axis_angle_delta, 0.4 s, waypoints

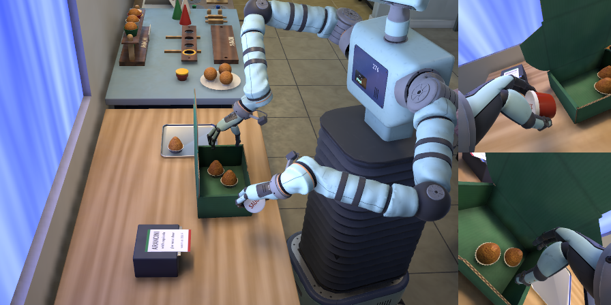R 538 -51 116, 0 0 -100, 99 -13 0, 64, tips 12 1 105, 17 77 106, 3 77 105. L 549 230 131, -6 -46 -89, -99 10 1, 46, tips 13 -7 105, 18 -65 106, 3 -65 105. Base. Camera 922 1094 989, -26 -76 -60, -95 30 4

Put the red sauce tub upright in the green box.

right position: 1.1 -15.9 -0.3; rotation: -0.01 -0.01 1.00 13.9; gripper: 6.4; thumb: 0.0 0.0 0.0; index: 0.0 0.0 0.0; middle: 0.0 0.0 0.0
left position: 0.6 -7.2 -0.4; rotation: 1.00 -0.07 0.05 28.1; gripper: 3.1; thumb: 0.1 -0.7 0.0; index: -0.1 0.5 0.0; middle: 0.0 0.2 0.0
base: 0.0 0.0 0.0
